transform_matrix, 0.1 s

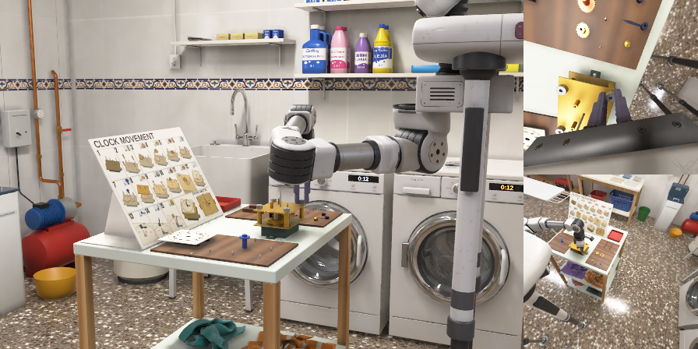R 557 -62 81, 0 0 -100, -90 -44 0, 15. Base. Camera 53 1456 403, 37 -91 -16, -93 -38 0
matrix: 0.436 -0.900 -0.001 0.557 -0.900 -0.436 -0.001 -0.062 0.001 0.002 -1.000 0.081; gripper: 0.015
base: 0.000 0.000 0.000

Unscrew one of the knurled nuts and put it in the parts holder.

matrix: 0.699 -0.715 -0.001 0.556 -0.715 -0.699 -0.001 -0.063 0.001 0.002 -1.000 0.081; gripper: 0.000
